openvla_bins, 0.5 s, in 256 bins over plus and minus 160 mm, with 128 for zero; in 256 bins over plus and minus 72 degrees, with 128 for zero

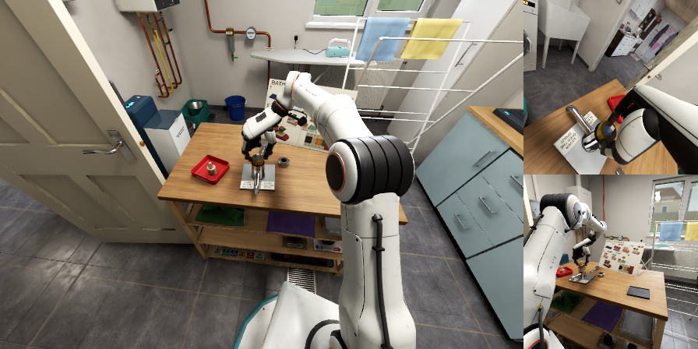R -15 -72 761, -1 68 74, -98 14 -15, 24, tips 21 35 176, 21 98 177, 9 64 89, -14 61 80, -31 60 72. Base. Camera 647, 0 -67 -74

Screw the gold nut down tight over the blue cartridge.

128 129 129 128 131 132 17 128 128 128 128 128 128 128 128 128 128 128 128 128 128 128 128 128 128
